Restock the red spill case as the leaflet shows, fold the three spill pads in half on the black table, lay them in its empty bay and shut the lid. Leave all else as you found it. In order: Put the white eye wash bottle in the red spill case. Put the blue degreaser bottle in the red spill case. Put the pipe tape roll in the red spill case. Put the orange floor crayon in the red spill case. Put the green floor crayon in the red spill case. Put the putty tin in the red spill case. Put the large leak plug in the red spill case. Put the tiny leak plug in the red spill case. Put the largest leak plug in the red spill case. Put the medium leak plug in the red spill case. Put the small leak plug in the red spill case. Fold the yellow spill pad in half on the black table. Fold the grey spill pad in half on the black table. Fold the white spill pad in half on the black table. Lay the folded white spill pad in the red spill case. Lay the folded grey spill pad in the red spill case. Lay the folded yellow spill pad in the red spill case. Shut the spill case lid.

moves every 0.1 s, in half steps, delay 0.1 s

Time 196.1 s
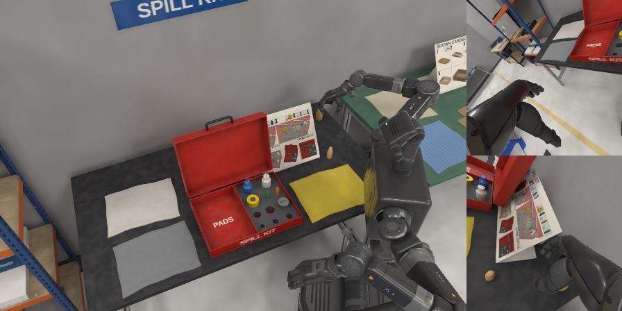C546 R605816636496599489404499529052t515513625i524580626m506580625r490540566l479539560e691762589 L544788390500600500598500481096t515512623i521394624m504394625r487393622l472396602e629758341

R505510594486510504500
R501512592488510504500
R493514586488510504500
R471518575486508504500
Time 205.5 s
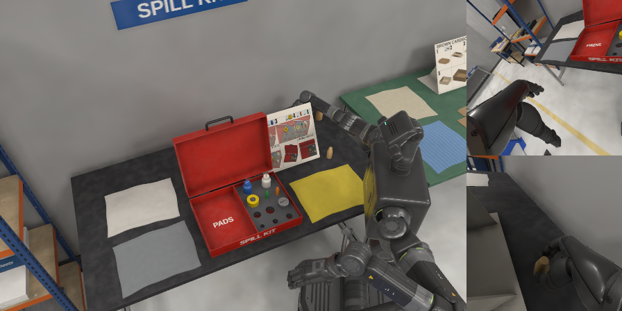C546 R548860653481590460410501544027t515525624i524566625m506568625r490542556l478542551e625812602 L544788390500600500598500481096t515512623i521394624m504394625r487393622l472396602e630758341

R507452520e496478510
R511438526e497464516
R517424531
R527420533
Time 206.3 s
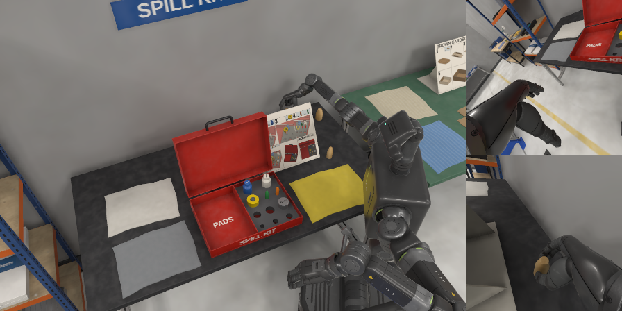C546 R561837664481590460410500544027t515525624i524566625m506568625r490542556l478542551e628800607 L544788390500600500598500481096t515512623i521394624m504394625r487393622l472396602e630758341

R587462523
R587462521
R587464513
R580466501502498500500
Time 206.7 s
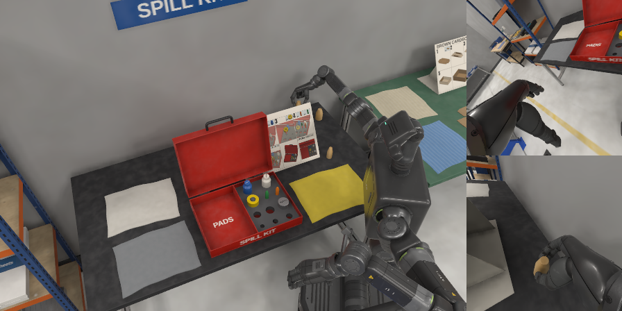C546 R576831669481590460410500544027t515525624i524566625m506568625r490542556l478542551e638796609 L544788390500600500598500481096t515512623i521394624m504394625r487393622l472396602e630758341

R570470486506496498500
R561472474508494496500
R565472462508492494500
R572470453508492494500
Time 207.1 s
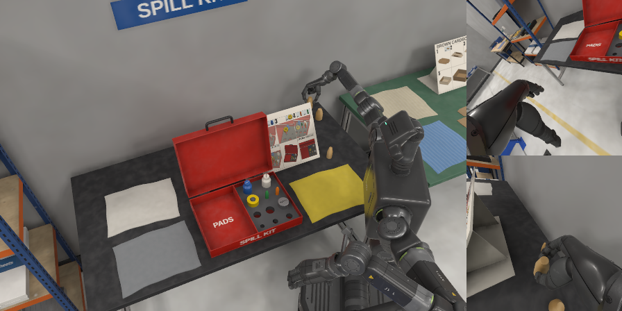C546 R591825665483592464409499541027t515525624i524566625m506568625r490542556l478542551e651799606 L544788390500600500598500481096t515512623i521394624m504394625r487393622l472396602e630758341

R576470447510492496500
R576470445510492496500
R564472440510492494500
R546474434508492494500e545530468
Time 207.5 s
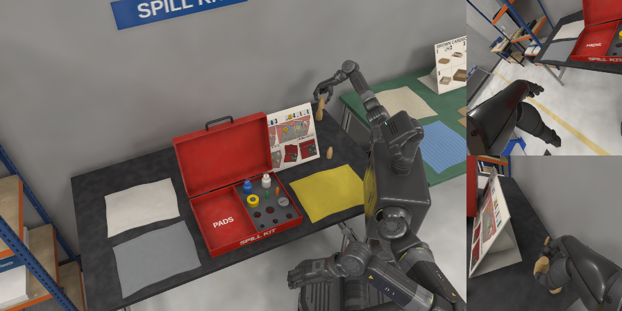C546 R606819656487595470407499537027t515525624i524566625m506568625r490542556l478542551e660809600 L544788390500600500598500481096t515512623i521394624m504394625r487393622l472396602e630758341

R519478421506492496500e553522466
R497482412504490498500e557514466
R481482405502490498500e543516468
R475484403502492498500e529522471
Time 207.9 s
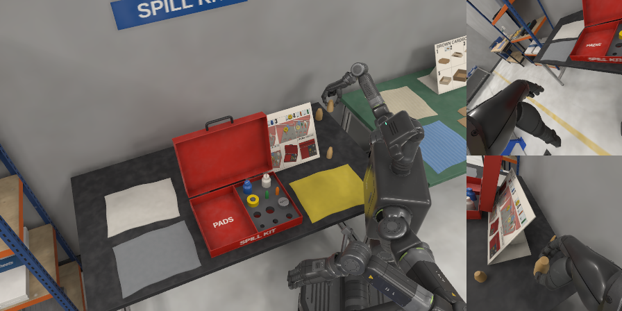C546 R609816640491596474405500532027t515525624i524566625m506568625r490542556l478542551e670812594 L544788390500600500598500481096t515512623i521394624m504394625r487393622l472396602e630758341

R472484401502492498500e509534474
R472486401502492500500
R467486405502492500500
R463490407502492500500
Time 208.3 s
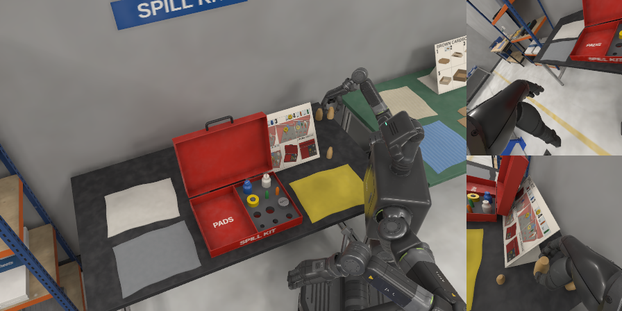C546 R605813624493597476404500528027t515525624i524566625m506568625r490542556l478542551e672818590 L544788390500600500598500481096t515512623i521394624m504394625r487393622l472396602e629759341

R449496418
R437502426496496500500
R428508435494498500500
R424510437494498502500
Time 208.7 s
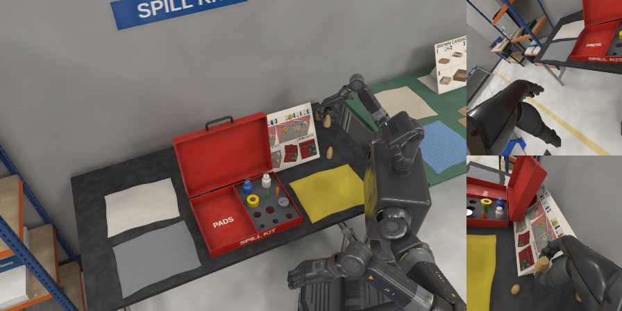C546 R596813608494597476403500524027t515525624i524566625m506568625r490542556l478542551e670819589 L544788390500600500598500481096t515512623i521394624m504394625r487393622l472396602e630758341

R422512439
R422510439496498502500
R422510439494498502500
R422510437
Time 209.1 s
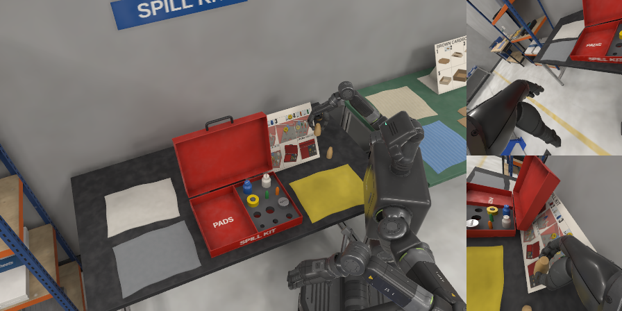C546 R582815596494596473403500523027t515525624i524566625m506568625r490542556l478542551e666818593 L544788390500600500598500481096t515512623i521394624m504394625r487393622l472396602e630758341

R422512439496500502500
R422512439496500502500
R422510439496500502500
R422510439496498502500
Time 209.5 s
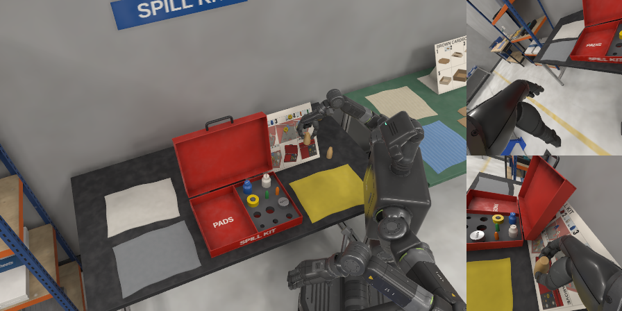C546 R566818582494595470403501522027t515525624i524566625m506568625r490542556l478542551e659811599 L544788390500600500598500481096t515512623i521394624m504394625r487393622l472396602e630758341

R422510439496498502500
R422510439494500502500e454416546
R432510446
R448508458
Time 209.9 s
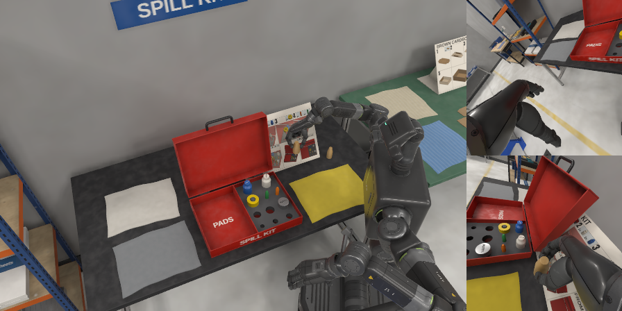C546 R553820571494594468402501521027t515525624i524566625m506568625r490542556l478542551e650796608 L544788390500600500598500481096t515512623i521394624m504394625r487393622l472396602e630758341

R461506465498502504500e465458515
R463506467e458512503
R454508452496504504500e432574488
R446512436496504502500
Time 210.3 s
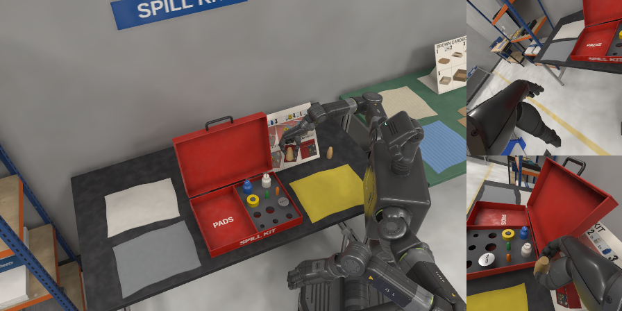C546 R546821564492594467403500522027t515525624i524566625m506568625r490542556l478542551e641795609 L544788390500600500598500481096t515512623i521394624m504394625r487393622l472396602e630758341

R441512422496506502500
R441512420496506502500
R443512420498506504500
R443514420498506504500
